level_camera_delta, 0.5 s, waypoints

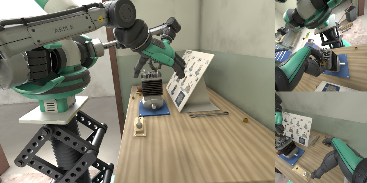R 50 97 474, -7 82 57, 99 0 14, 96, tips 15 -17 120, 21 111 121, 4 111 122, -13 112 119, -28 109 99. L 86 134 806, 0 100 -1, 87 1 48, 20, tips 15 -29 124, 24 -64 125, 6 -64 125, -10 -41 64, -21 -39 59. Base. Camera 347, -3 30 95, 100 9 0

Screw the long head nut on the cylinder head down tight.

R500500501500500500500t500500500i500501499m500499501l500500501 L500500500501444500499t500500500i500500500m500501500r500501501l501500500 B500500500
